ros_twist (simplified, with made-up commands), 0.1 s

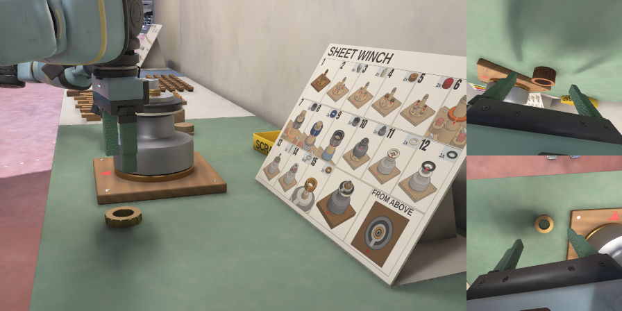R 504 -208 908, 0 0 -100, -18 98 0, 88. L 579 205 845, 35 -61 -71, 86 50 -1, 105. Base. Camera 459 -929 1110, 29 92 -27, 96 -29 1

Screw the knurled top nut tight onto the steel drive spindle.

right_twist: {linear: {x: 0.003, y: -0.004, z: -0.137}, angular: {x: -0.04, y: -0.07, z: 0.08}}
right_gripper: {position: 0.088}
left_twist: {linear: {x: 0.000, y: 0.000, z: 0.000}, angular: {x: 0.00, y: 0.00, z: 0.00}}
left_gripper: {position: 0.105}
cmd_vel: {linear: {x: 0.000, y: 0.000}, angular: {z: 0.00}}
